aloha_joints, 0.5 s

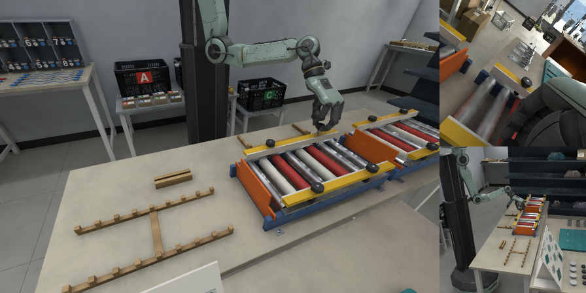R joints -63 7 96 -25 -72 41, 392 448 140, 4 2 -100, 92 38 4, 22, tips 19 35 148, 31 75 150, 8 76 149, -14 52 67. Torso joints 832. Base. Camera 1017 82 487, -81 0 -59, -1 100 2
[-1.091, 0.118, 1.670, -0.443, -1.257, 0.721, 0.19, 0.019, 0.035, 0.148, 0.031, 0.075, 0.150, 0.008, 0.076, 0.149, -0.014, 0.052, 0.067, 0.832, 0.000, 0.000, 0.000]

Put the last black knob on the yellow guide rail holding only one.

[-1.089, 0.113, 1.643, -0.444, -1.224, 0.727, 0.06, 0.020, 0.050, 0.145, 0.030, 0.067, 0.148, 0.007, 0.070, 0.147, -0.014, 0.052, 0.067, 0.832, 0.000, 0.000, 0.000]
